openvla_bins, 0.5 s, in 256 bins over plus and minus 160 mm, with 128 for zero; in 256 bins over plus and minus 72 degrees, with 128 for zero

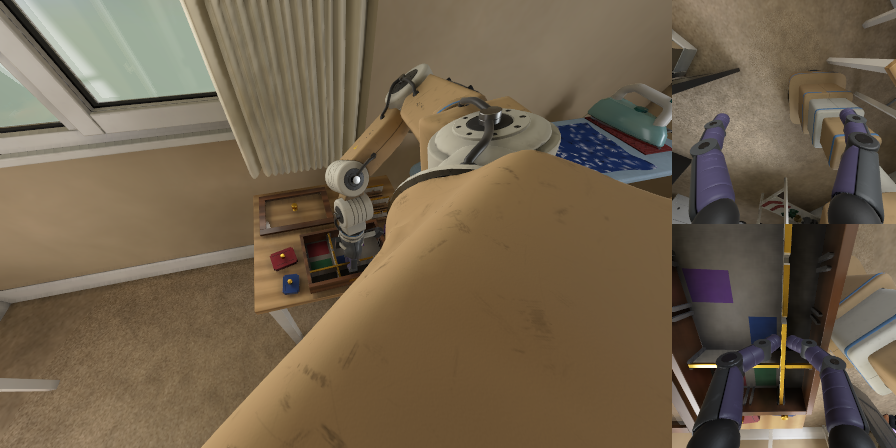R 39 115 671, 1 62 79, 24 76 -60, 4, tips 0 -11 146, 0 9 146. L -420 322 178, 0 59 81, 53 -68 50, 126, tips 0 75 146, 0 -74 147. Base. Head -58 54. Camera 655, 0 -59 -81

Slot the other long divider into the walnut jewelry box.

138 92 111 128 128 128 38 128 124 128 128 133 128 128 128 128 128 128 128 255 128 128 128 128 128 128 128 128 128 128 128
